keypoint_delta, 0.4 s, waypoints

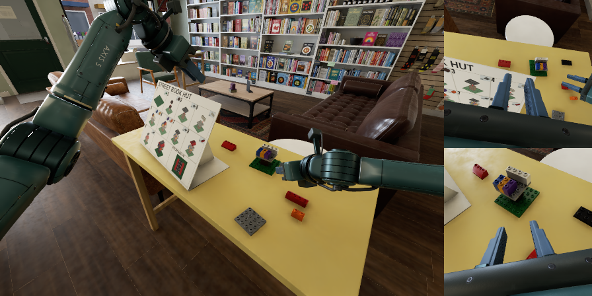R 199 360 428, -15 64 75, 98 0 19, 38. L -69 108 524, 51 71 49, 68 1 -73, 22. Base. Camera 450, 0 55 84, 100 0 0

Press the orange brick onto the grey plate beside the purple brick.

R468500449580507518579508467 L500500500
